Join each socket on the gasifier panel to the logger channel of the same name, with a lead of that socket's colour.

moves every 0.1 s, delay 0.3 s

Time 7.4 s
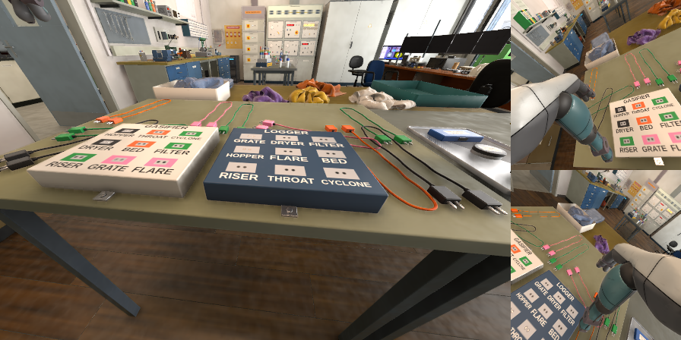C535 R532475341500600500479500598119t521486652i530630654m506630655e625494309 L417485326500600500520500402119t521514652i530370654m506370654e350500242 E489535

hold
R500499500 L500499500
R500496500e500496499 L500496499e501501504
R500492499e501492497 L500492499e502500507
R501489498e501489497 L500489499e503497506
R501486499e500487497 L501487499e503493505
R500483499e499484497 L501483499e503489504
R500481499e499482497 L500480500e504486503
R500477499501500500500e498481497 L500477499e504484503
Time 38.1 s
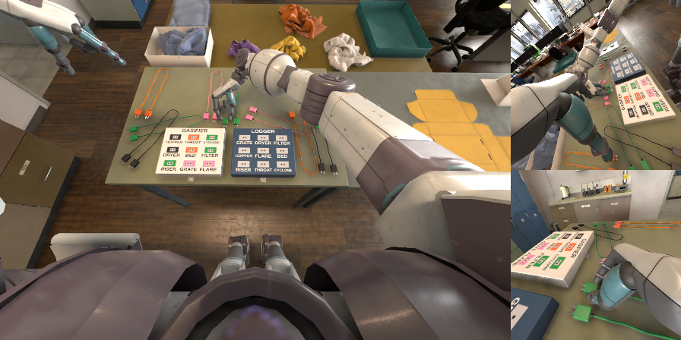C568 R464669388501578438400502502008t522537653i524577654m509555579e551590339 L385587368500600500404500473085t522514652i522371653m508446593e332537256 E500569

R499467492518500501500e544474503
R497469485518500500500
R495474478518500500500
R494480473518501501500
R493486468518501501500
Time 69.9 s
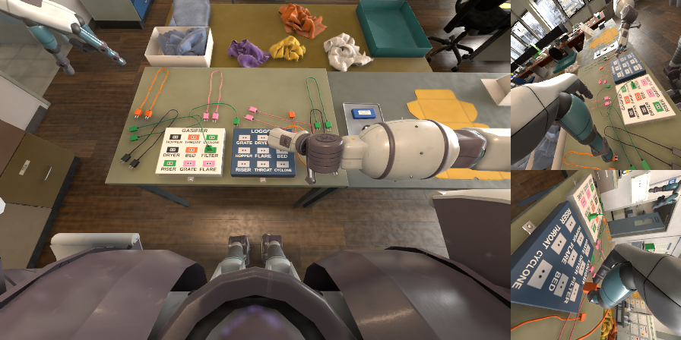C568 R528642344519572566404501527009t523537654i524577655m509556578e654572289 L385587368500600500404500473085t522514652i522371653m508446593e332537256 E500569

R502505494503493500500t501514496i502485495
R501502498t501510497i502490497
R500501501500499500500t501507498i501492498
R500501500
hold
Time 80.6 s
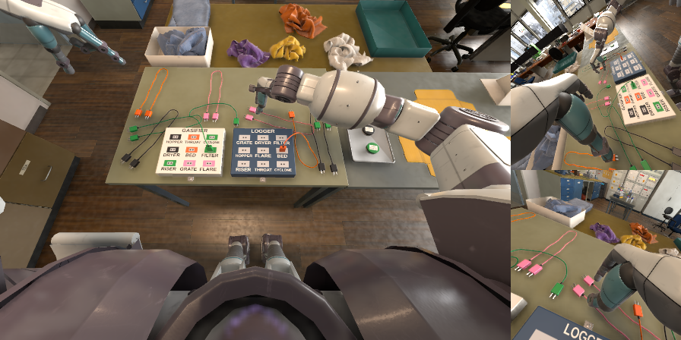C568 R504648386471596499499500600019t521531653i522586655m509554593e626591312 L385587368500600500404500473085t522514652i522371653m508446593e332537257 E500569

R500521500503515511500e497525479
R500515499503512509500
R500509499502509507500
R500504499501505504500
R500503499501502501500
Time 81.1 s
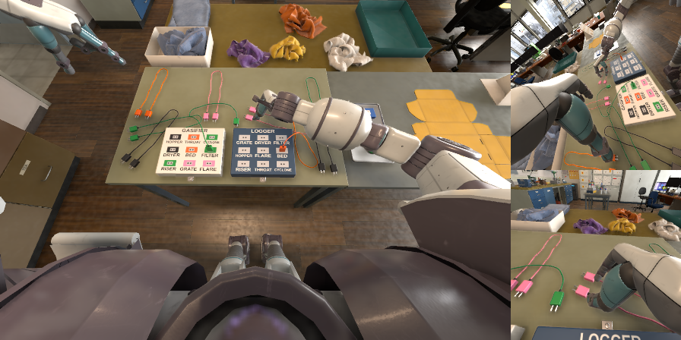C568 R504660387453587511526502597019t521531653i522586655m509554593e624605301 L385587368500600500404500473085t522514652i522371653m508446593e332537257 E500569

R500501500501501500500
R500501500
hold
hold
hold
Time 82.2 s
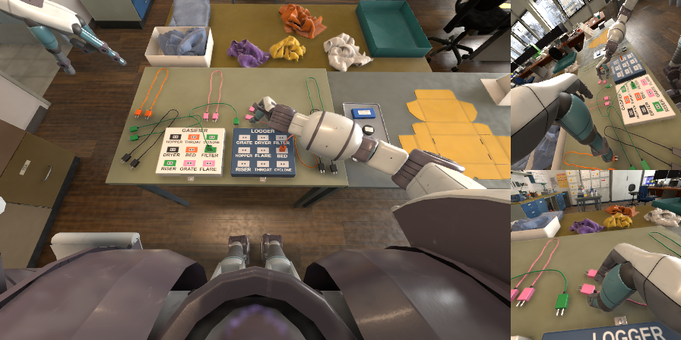C568 R500665388445582517533502594019t521531653i522586655m509554593e621613295 L385587368500600500404500473085t522514652i522371653m508446593e332537257 E500569

hold
hold
Rt500499500
hold
hold
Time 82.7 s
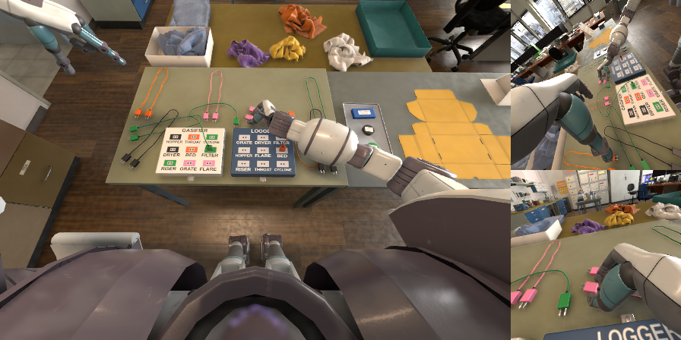C568 R498669388439577520534502594019t521531653i522586655m509554593e619618291 L385587368500600500404500473085t522514652i522371653m508446593e332537257 E500569

Rt500503500i501496500
R500502500t500505500i501494500
Ri501494500
R500502500t499505500i500494500
Rt499504500i500494500
Rt499505500i501494500
R500503500t499505498i501495498
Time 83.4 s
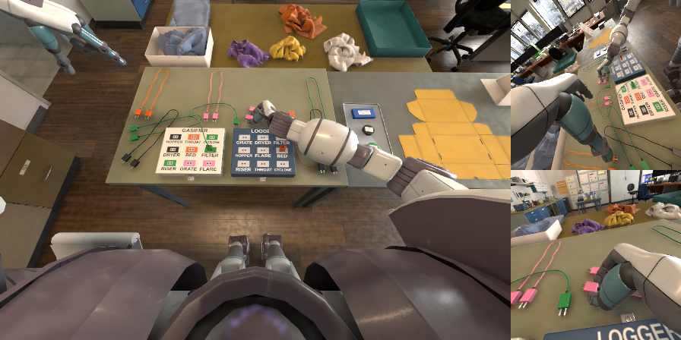C568 R498669388439577520534502594013t522534653i523580655m509554593e620618291 L385587368500600500404500473085t522514652i522371653m508446593e332537257 E500569

Rt500511497i502490497m500500496
Rt500516495i502485495
Rm500500496
Rt500516496i502485495m500500496
Rm500500496
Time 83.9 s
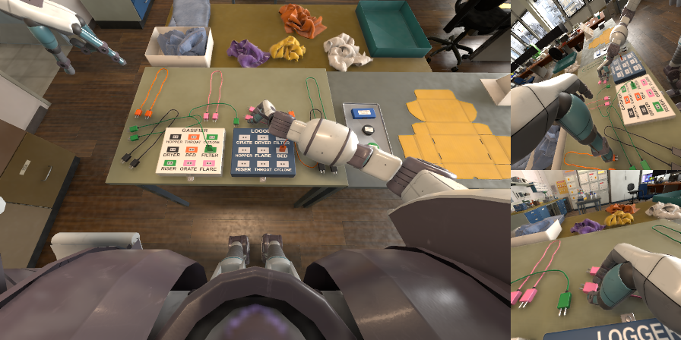C568 R498670388439576520534502594009t523536653i524576655m509554590e619618291 L385587368500600500404500473085t522514652i522371653m508446593e332537257 E500569

Rm500500496
hold
R500502500m500500496
hold
R500499501500499499500m500500496
R501495503499495495500
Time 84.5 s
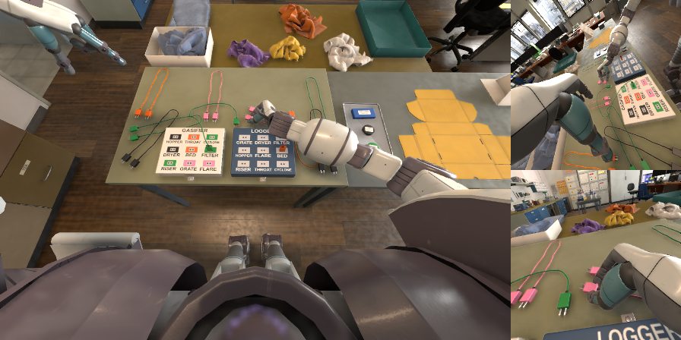C568 R498670388439576520534502594009t523536653i524576655m509554584e619618291 L385587368500600500404500473085t522514652i522371653m508446593e332537257 E500569

R501488505498490492500t500515496i502486496m500501498
R501480506497487489500
R501476505497486488500t502516496
R500473505497485488500i502485495e505462532
R500473506497485487500e503461532
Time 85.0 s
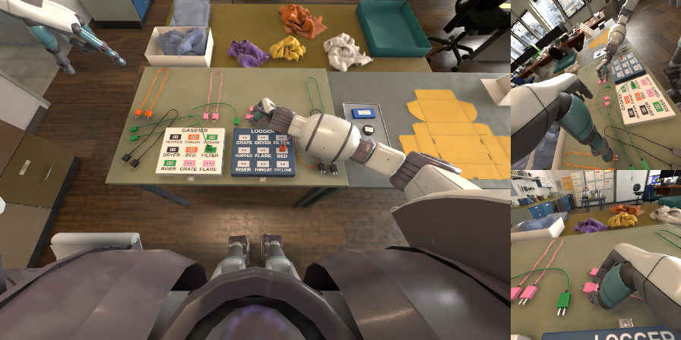C568 R498667389442580515527501596009t521536653i524576655m509555579e621613295 L385587368500600500404500473085t522514652i522371653m508446593e332537257 E500569

R499472506498485487500e500464530
R499473505499485487500e498467526
R498473505500485488500e497469524
R497472504501485488500e496469523
R497474500501485488500
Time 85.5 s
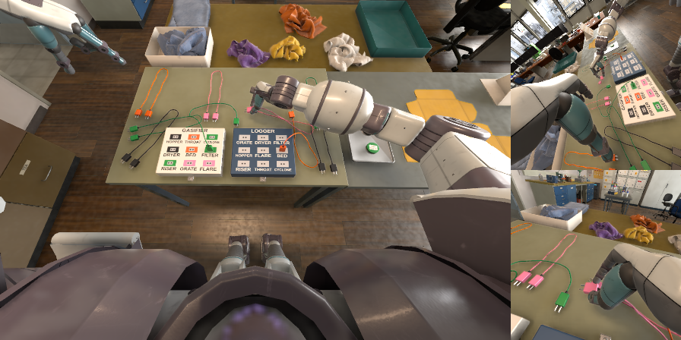C568 R499654392461592499501502600009t521537653i524576655m509555579e623595312 L385587368500600500404500473085t522514652i522371653m508446593e332537257 E500569

R496474498502485488500t503514496i502487496
R495475494503485488500t503516496i502486496
R494479489503485488500t503513497i502488497
R494483485504486488500t502509498i501492498
R493488481505486489500i501491497
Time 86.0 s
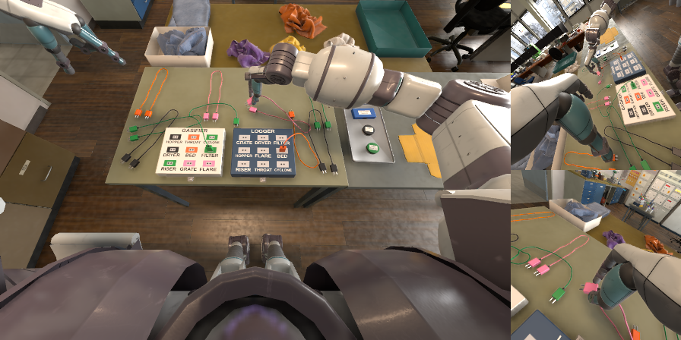C568 R498639392484598494473502596009t521536653i524576655m509555579e620579323 L385587368500600500404500473085t522514652i522371653m508446593e332537257 E500569

R492492479505485489500t501507498i501492498e495485509
R492494477505485489500t501509498i502491498e494486509
R492496476506486490500t501511497i502490497e494489507
R492498475507486491500t501509498i501491497
R492498475508485491500t501508498i501493498
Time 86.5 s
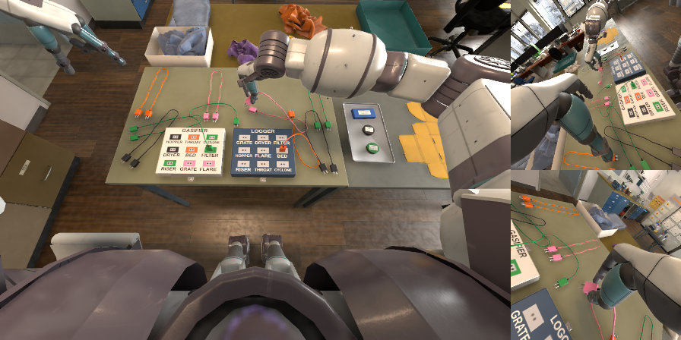C568 R496631384506600502448502585009t523536653i523577655m509555579e617570328 L385587368500600500404500473085t522514652i522371653m508446593e332537257 E500569

R493499475508485491500t501509498i501491498
R493500474508485491500t501507498i501493498
R493501473508486492500
R493504473509486493500e495498504
R494508475510485493500t501509498i501492498
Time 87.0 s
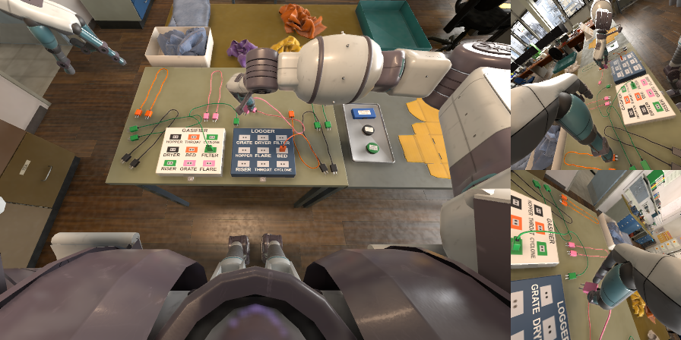C568 R492630372520596518429502570010t523536653i524577655m509555579e615566331 L385587368500600500404500473085t522514652i522371653m508446593e332537257 E500569

R496514479510485493500t501508498i501493498
R497519484510486494500
R498522488510486495500
R499523491510485496500t500507499e504509494
R500524493511485497500e507509493
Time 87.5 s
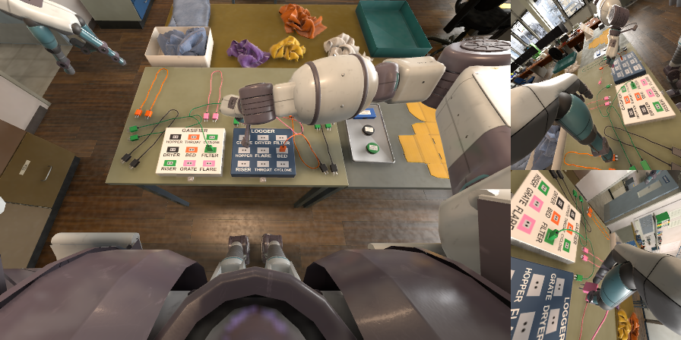C568 R489632359525587541413502548010t523536653i524577655m509555579e612567333 L385587368500600500404500473085t522514652i522371653m508446593e332537257 E500569

R501523493512485497500e508510491
R501522492512485498500e510511489
R501517494511486499500
R502513495509489499500t501509498i501492498
R502508496506492499500t501508498i501493498
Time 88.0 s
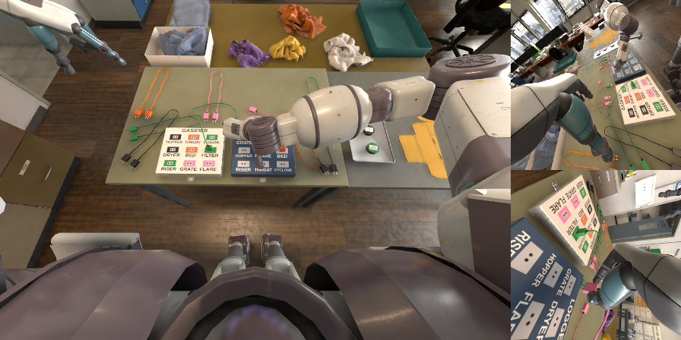C568 R488645354517573567402503521010t523536653i524577655m509555579e615573329 L385587368500600500404500473085t522514652i522371653m508446593e332537257 E500569

R501503498503495500500
R500501500
hold
R500500500500500500500
R500500500
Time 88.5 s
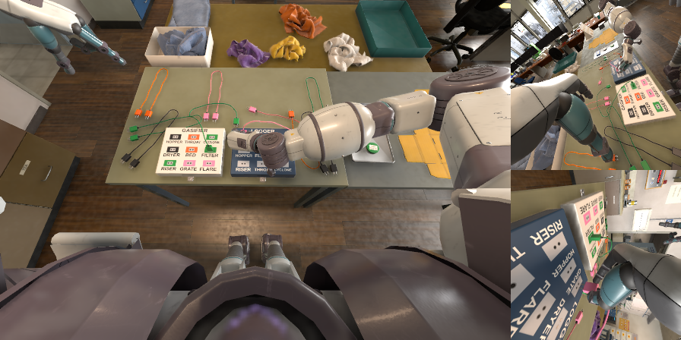C568 R488650353505562578400503503010t523536653i524577655m509555579e619576325 L385587368500600500404500473085t522514652i522371653m508446593e332537257 E500569

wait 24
R500501501500499500500t500508498i501492498
R501503502500497500500
R501504502499497500500t500509498
R501504501
R500504501
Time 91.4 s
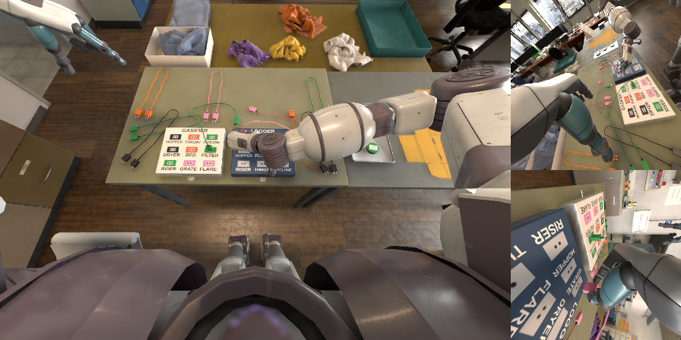C568 R488650353503562579400503502010t523536653i524577655m509555579e619576325 L385587368500600500404500473085t522514652i522371653m508446593e332537257 E500569

R500504500
hold
R500501500
Rt501510497i502490497
Rt501509498i501491498
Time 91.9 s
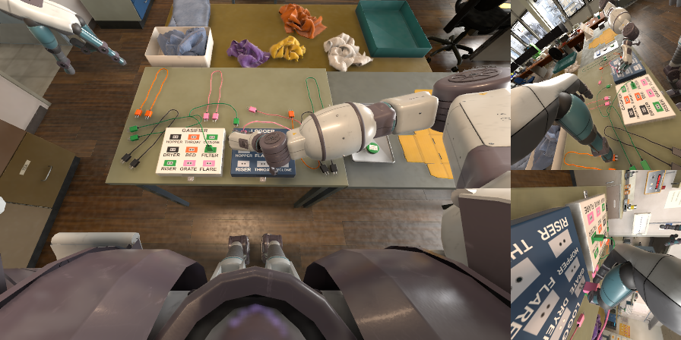C568 R489653353501562578400503499009t522536653i523577655m509555579e620576324 L385587368500600500404500473085t522514652i522371653m508446593e332537257 E500569

Rt501510497i502489497
Rt501512497i502487496
Rt501507499i501491498
hold
R500501501t501508498
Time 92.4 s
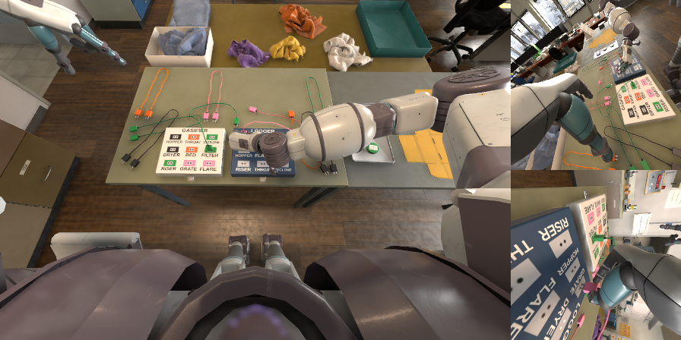C568 R489653353501562578400503499009t522537653i523577655m509555579e620576324 L385587368500600500404500473085t522514652i522371653m508446593e332537257 E500569

R500502501500500501500t501509498
R500503500t501511497i502489497
R501503500t501509498i502490497
R501504501500501501500t501510498i502488497
R500506501t502512497i502487496
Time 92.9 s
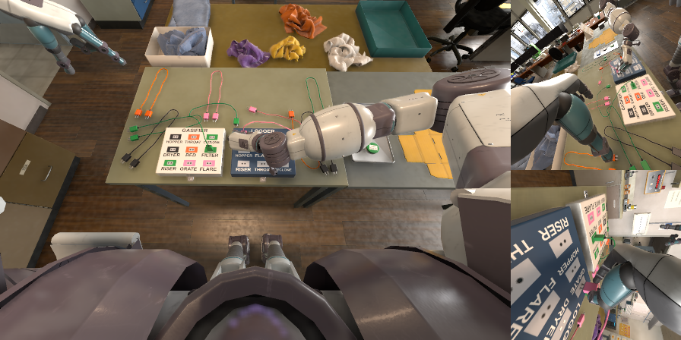C568 R489653354501562578400502499009t522537653i523577655m509555579e620576324 L385587368500600500404500473085t522514652i522371653m508446593e332537257 E500569

R500506501500501501500t502514496i502485495
R501506501500501502500t502516496i502483495
R501507501500501502500t503517495i503482494e501505497
R501508501500501501500
hold
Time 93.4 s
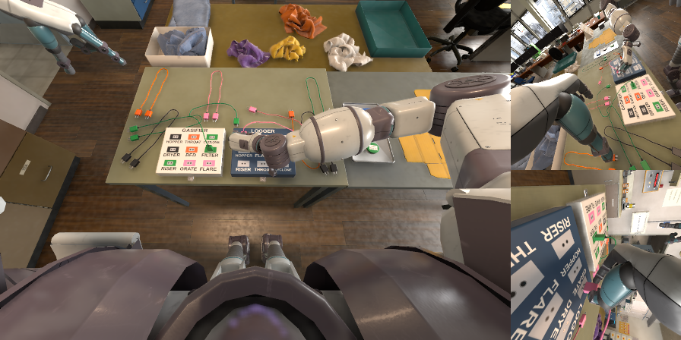C568 R489654354501562578400501501009t522537653i523577655m509555579e621578323 L385587368500600500404500473085t522514652i522371653m508446593e332537257 E500569

R501505502
hold
hold
hold
hold
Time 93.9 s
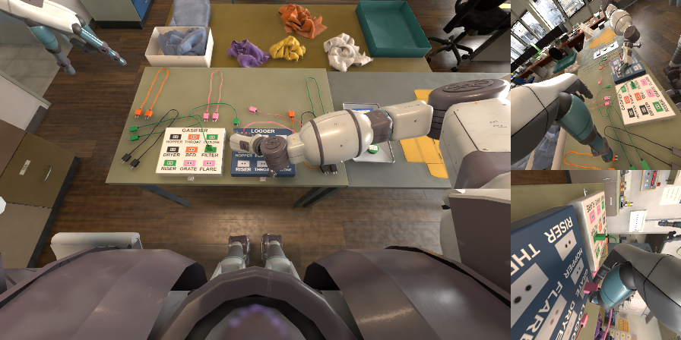C568 R489656354501562579400499502008t521537653i524577655m509555579e621580322 L385587368500600500404500473085t522514652i522371653m508446593e332537257 E500569

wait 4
R501503501t504515496i502485495
R500502501500500500500t502506499i501494499
R500500501t499500500i500499500
R500498500t500499500i500501500
R500491501
R500482501t500499500i500500499
R500470500t500498500i500502500e503480507
R500460501t500494500i499507500m500499503e503472510
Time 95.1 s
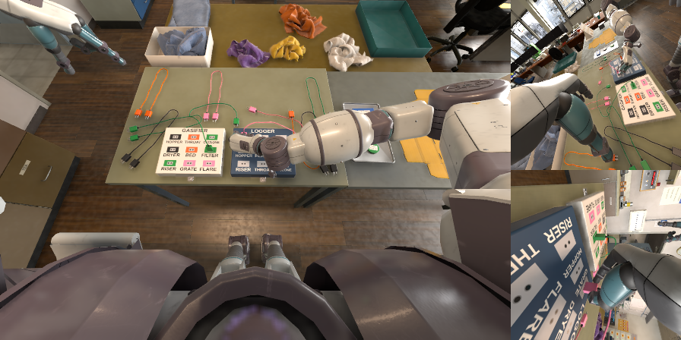C568 R489655353501562579400499502011t522535653i523579655m509555579e621580321 L385587368500600500404500473085t522514652i522371653m508446593e332537257 E500569

R500455506t500495500m500500507e503468510
R500457512t500498500m500501509e503467509
R500468519m500500508e502472507
R500482523m500500503e500480505
R500496518m499500503
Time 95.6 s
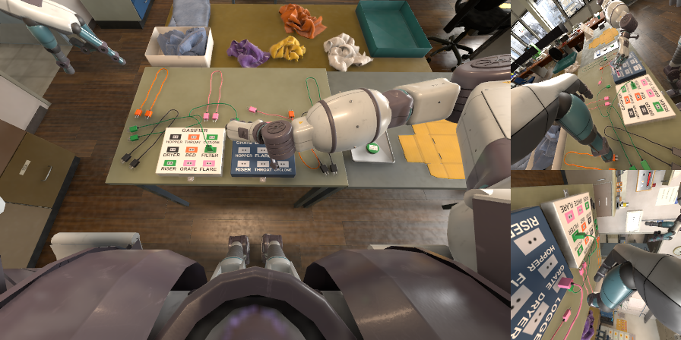C568 R489635355500562579400498502019t521530653i523585655m509555584e623568325 L385587368500600500404500473085t522514652i522371653m508446593e332537257 E500569

R500504510m499500503
R500505504
R501502502m500500502
hold
R500501500m500500501
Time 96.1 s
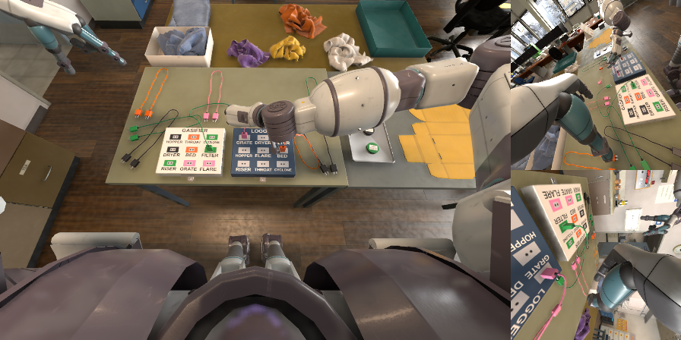C568 R489630364501562578400498502019t521531653i523585655m508555591e623560327 L385587368500600500404500473085t522514652i522371653m508446593e332537257 E500569

hold
hold
hold
hold
R500501501500500499500
R500502505500501499500
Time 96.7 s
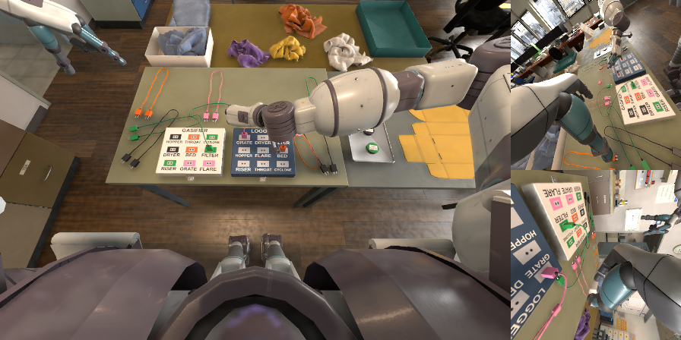C568 R489630364501562579400498502019t521531653i523585655m508555592e624560327 L385587368500600500404500473085t522514652i522371653m508446593e332537257 E500569

R500503510499502498500e496503502
R501505515498503497500e495506502
R501507519497504496500e494506503
R501507521497504496500e492507504
R501508524496505495500e490508504
R501509526495505494500e489510505
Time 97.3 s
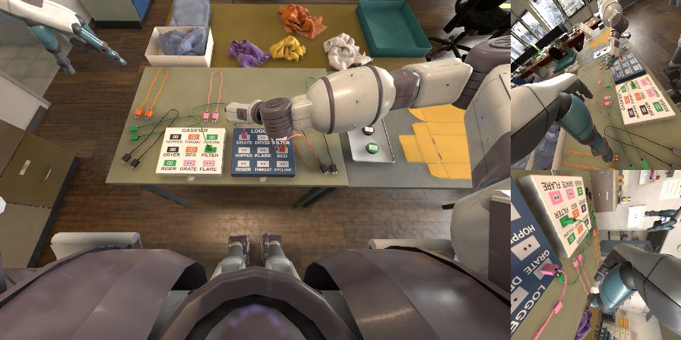C568 R489632368505563578400501505019t521531653i523585655m508555592e622561328 L385587368500600500404500473085t522514652i522371653m508446593e332537257 E500569

R501509528494506494500e488511505
R501511528491506495500e486513505
R500509528490506495500e485513505
R500509526489505496500e484514504
R498509523487504497500e483516504
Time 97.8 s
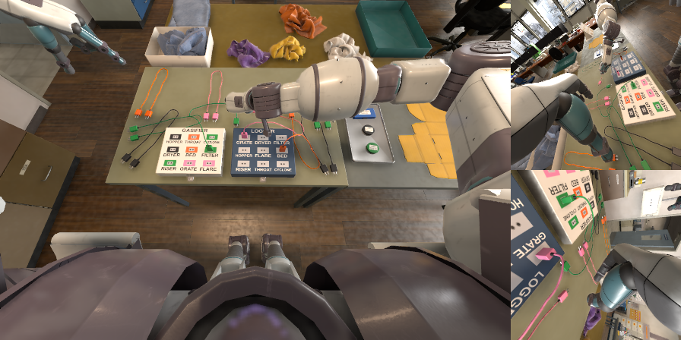C568 R490637381518568571402512514019t521531653i523585655m508555592e616566331 L385587368500600500404500473085t522514652i522371653m508446593e332537257 E500569

R497508521485504498500e482517504
R495507519484503500500e481517504
R493506516483501501500e481517502
R490504512482500504500e480518502
R488502509481500506500e480518501
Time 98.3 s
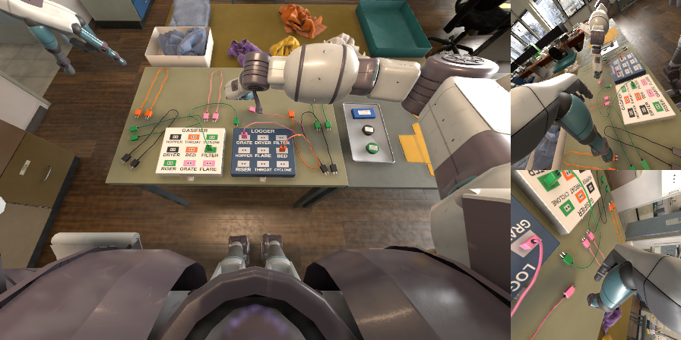C568 R490642394529581551404523518019t521531653i523585655m508555592e607574333 L385587368500600500404500473085t522514652i522371653m508446593e332537257 E500569

R487501506480499508500e480518500
R486497504480497510500e481515500
R488499501480498510500e482510503
R493502498480499506500e483501506
R496501496480499503500e483492510
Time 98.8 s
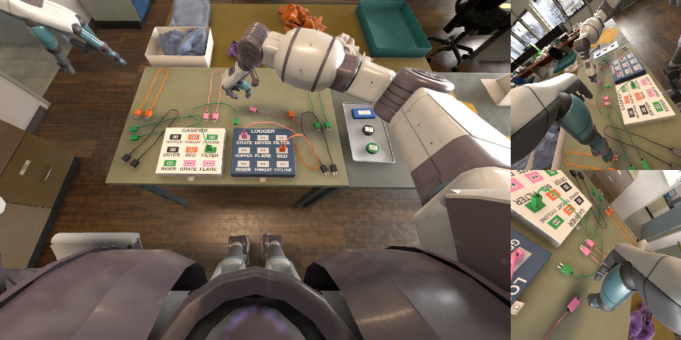C568 R485645398523595523403521511019t521531653i523585655m508555592e596583334 L385587368500600500404500473085t522514652i522371653m508446593e332537257 E500569

R497496497481499503500e484487511
R498495496482500503500e485488510
R498491498484500503500e486489509
R497488500486500504500e486488508
R497489501487500505500e487490507
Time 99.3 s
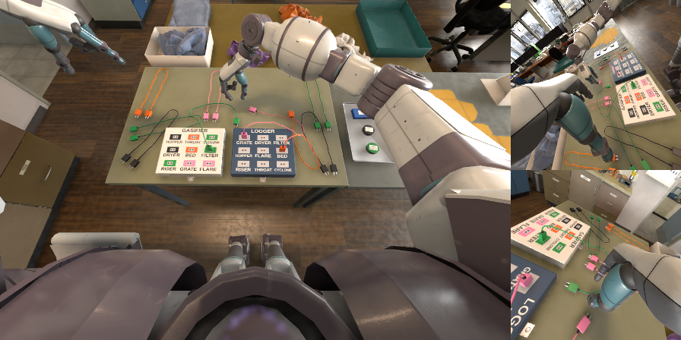C568 R480644396510598483401510501019t521531653i523585655m508555592e587583337 L385587368500600500404500473085t522514652i522371653m508446593e332537257 E500569

R497486502488500505500e488490507
R498487502490500504500e490491506
R499488503492501503500e492491505
R501489503493501501500e493490505
R503494502495501499500e495490505
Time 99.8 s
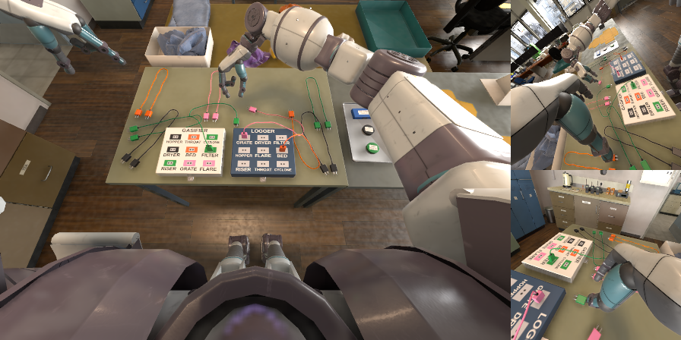C568 R478637395502591458400502499019t521531653i523585655m508555592e579577342 L385587368500600500404500473085t522514652i522371653m508446593e332537257 E500569

R504498501496500498500e497492504
R504497501498500498500
R502499501
hold
hold
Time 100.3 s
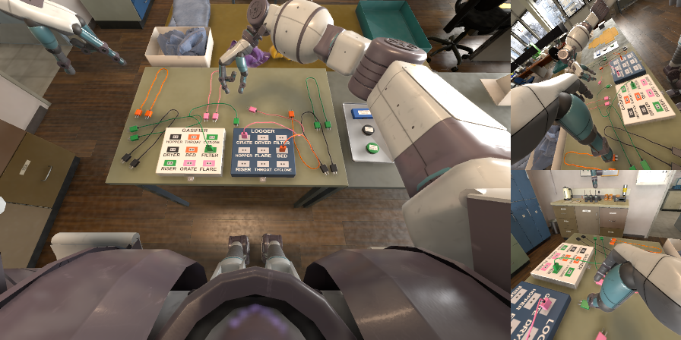C568 R479633395500585447400501500019t521531653i523585655m508555592e576572344 L385587368500600500404500473085t522514652i522371653m508446593e332537257 E500569

hold
R500510500
R500523500
R500539500
R499548500e484520495
R499548500e482519495
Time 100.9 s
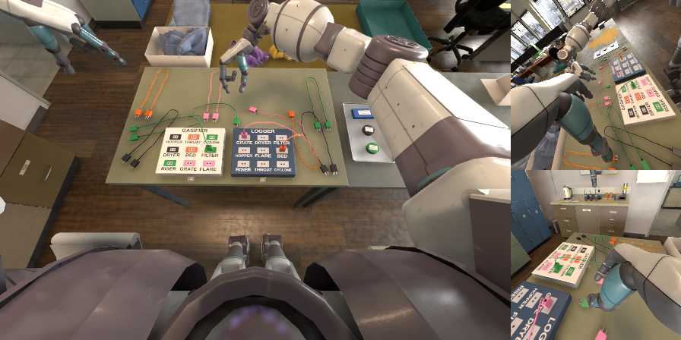C568 R479634396501585447400502500019t521531653i523585655m508555592e576572344 L385587368500600500404500473085t522514652i522371653m508446593e332537257 E500569

R500541500e483517495
R500530499e487513496
R500518500e492507498
R500508501
R500504500
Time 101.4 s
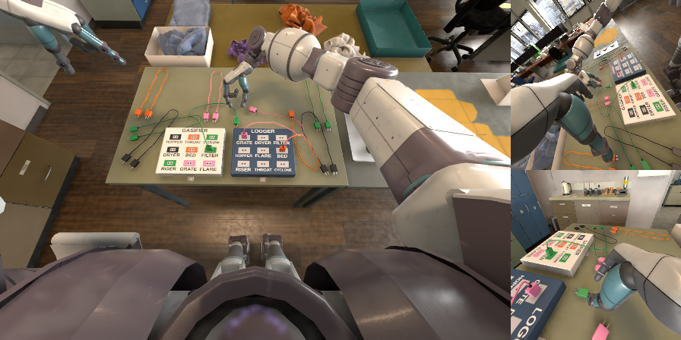C568 R479657395501584446400502501019t521531653i523585655m508555593e568583341 L385587368500600500404500473085t522514652i522371653m508446593e332537257 E500569

hold
hold
hold
R498503495497500500500
R496507490495500500500
R495513485494500500500
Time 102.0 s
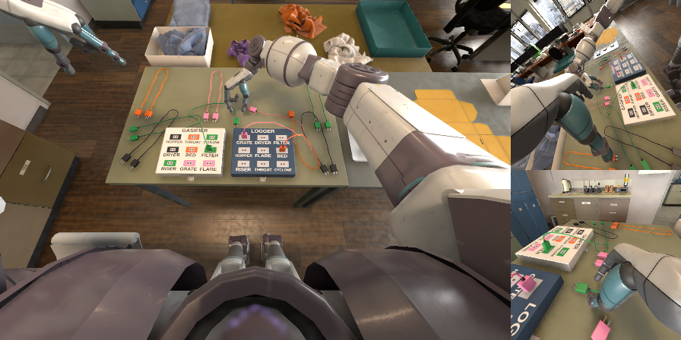C568 R479662395501585447400502500019t521531653i523585655m508555593e565585341 L385587368500600500404500473085t522514652i522371653m508446593e332537257 E500569

R495515485493501500500
R497514489493501500500
R499510495495500500500
R500505499
R499503499499500500500
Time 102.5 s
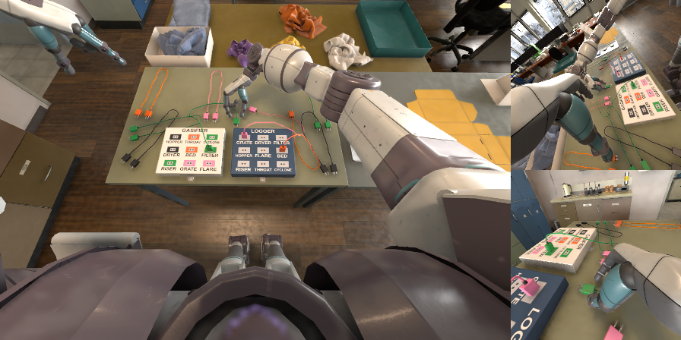C568 R477667390501580440400502501019t521531653i523585655m508555593e562589339 L385587368500600500404500473085t522514652i522371653m508446593e332537257 E500569

Ri500501500
Rt500499500
hold
Ri499501500
hold
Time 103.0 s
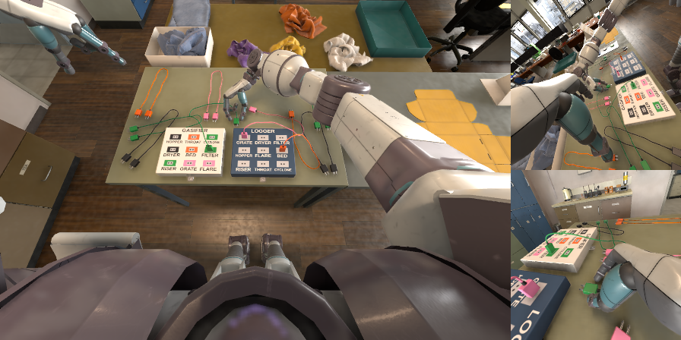C568 R477669388500577436400501501018t522531653i523585655m508555593e558591338 L385587368500600500404500473085t522514652i522371653m508446593e332537257 E500569

Ri499502500
Rt499500500i499501500
R501502500t499504500i500497500
hold
Rt500505500
Rt499505500i500496500
R500503500
Rt499504500i500496500
Rt499505500i500496500
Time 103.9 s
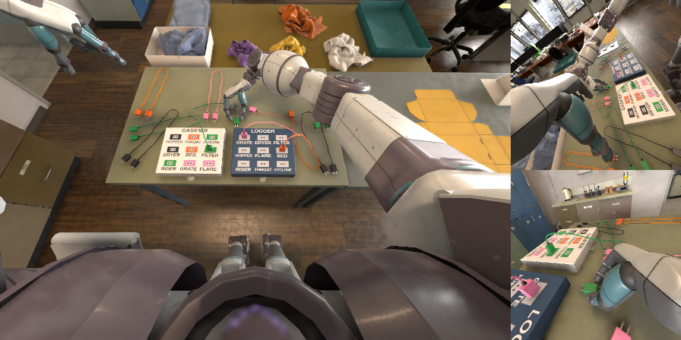C568 R477669388500577436400501501014t522534653i523583655m508555593e558591338 L385587368500600500404500473085t522514652i522371653m508446593e332537257 E500569

R501502500t499502500i501495500
Rt499505499i500496499
R501503500t500510497i502491497m500500496
Rt500516495i502486495
Rm500500496
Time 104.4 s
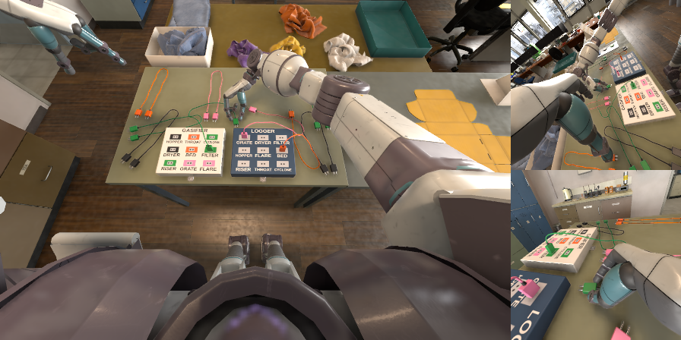C568 R477669388500577436400501501010t523537654i523579655m508555593e557591338 L385587368500600500404500473085t522514652i522371653m508446593e332537257 E500569

Ri502486496m500500496
Rt499516495m500500496
Rm500500496
Rm500500496
hold
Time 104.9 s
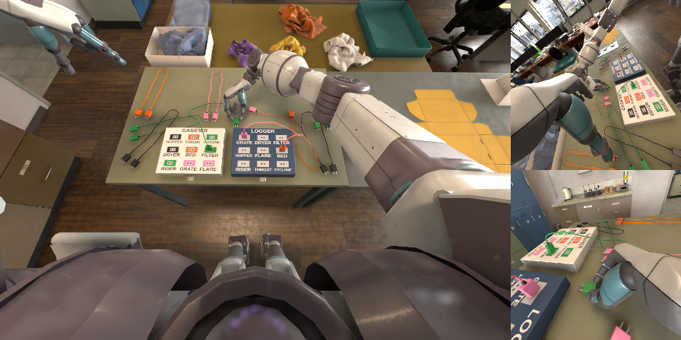C568 R477669388501577436400502501008t523538653i524578654m508555587e557591338 L385587368500600500404500473085t522514652i522371653m508446593e332537257 E500569

R500500500m500500496
R500494500505500500500
R500485499510501501500t500514496i502487496m500501497
R502472498514501502500t501511497i501489497
R502462496517501502500t501513497i501488497e555481500
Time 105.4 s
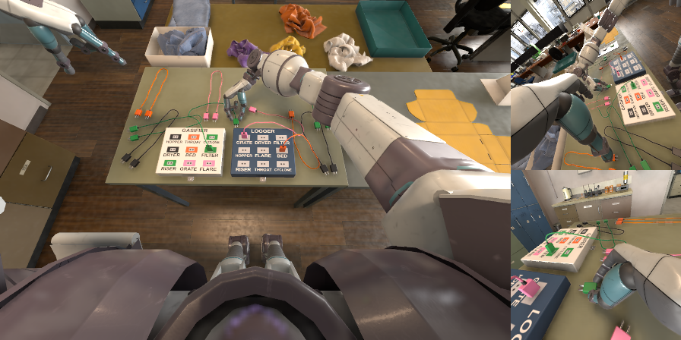C568 R477669388501577436400502501008t522539653i524578654m508555581e558591338 L385587368500600500404500473085t522514652i522371653m508446593e332537257 E500569

R501456496518501502500t502514496i502486496e552475500
R501456496518502502500t502515496e546474498
R503457496518502502500i502485496e543475496
R507458494517501502500e542475495
R516465488517501502500t502514496i502487496
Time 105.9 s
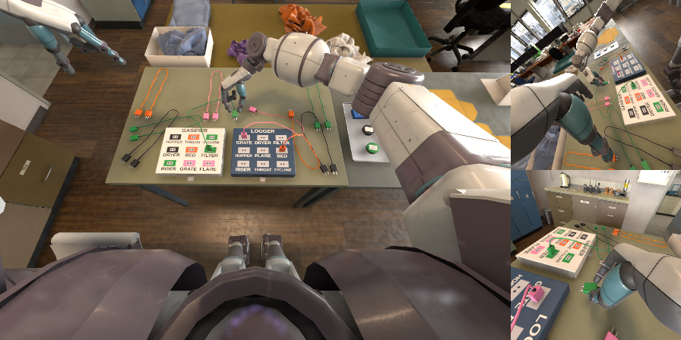C568 R477652388498592462400499503008t522539653i523579655m508556578e582583339 L385587368500600500404500473085t522514652i522371653m508446593e332537257 E500569

R526472483517501502500i502486496
R532481478517501502500t502515496
R534490475517501502500
R534497474517501501500e549491469
R534497475517501501500e547491466
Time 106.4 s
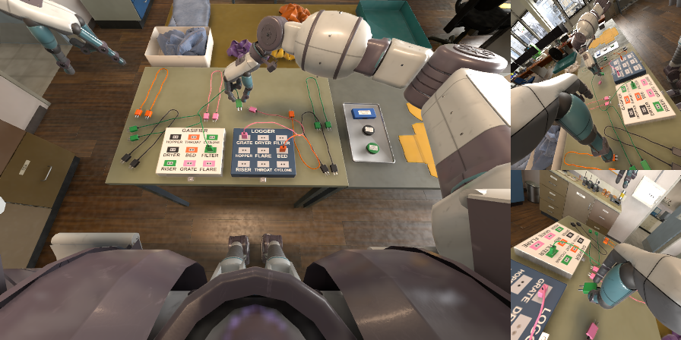C568 R484634385496600492400496505008t522538653i523578655m508556578e608570334 L385587368500600500404500473085t522514652i522371653m508446593e332537256 E500569

R534497475517501501500e544495463
R534499474517501501500e542501459
R533500474517501501500e540504456
R533500474518501502500e537505452
R534500474518501501500
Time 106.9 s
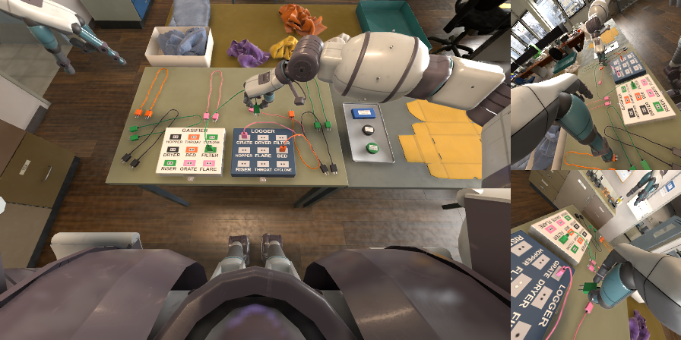C568 R504630372494596528400492505008t522538653i523578655m508556578e635565316 L385587368500600500404500473085t522514652i522371653m508446593e332537257 E500569

R533501475518501501500
R530502477518502501500
R526503479517502501500
R518502483515501501500
R511502489512500500500
